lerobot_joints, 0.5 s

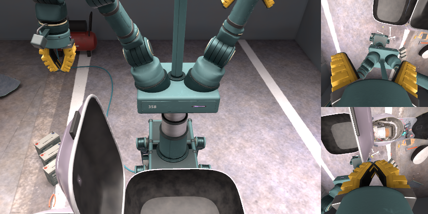R joints -3 18 -6 57 -20 98 -10, 537 -358 1428, 9 -4 -99, 3 -100 5, 0. L joints -25 1 8 76 -18 114 28, 361 155 1514, 0 0 -100, 0 -100 0, 87. Torso joints 197. Camera 1182 -119 1846, -75 3 -66, 3 100 1
{"right_j1.pos": -2.7, "right_j2.pos": 17.7, "right_j3.pos": -6.5, "right_j4.pos": 56.7, "right_j5.pos": -20.3, "right_j6.pos": 98.2, "right_j7.pos": -10.3, "right_grip.pos": 0, "left_j1.pos": -25.5, "left_j2.pos": 0.9, "left_j3.pos": 8.3, "left_j4.pos": 75.7, "left_j5.pos": -18.3, "left_j6.pos": 113.7, "left_j7.pos": 27.9, "left_grip.pos": 100, "t1.pos": 196.5}

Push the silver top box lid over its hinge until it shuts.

{"right_j1.pos": 2.2, "right_j2.pos": 30.2, "right_j3.pos": -7.1, "right_j4.pos": 48.2, "right_j5.pos": -18.6, "right_j6.pos": 89.1, "right_j7.pos": -14.2, "right_grip.pos": 0, "left_j1.pos": -25.5, "left_j2.pos": 0.9, "left_j3.pos": 8.3, "left_j4.pos": 75.7, "left_j5.pos": -18.3, "left_j6.pos": 113.7, "left_j7.pos": 27.8, "left_grip.pos": 100, "t1.pos": 196.5}
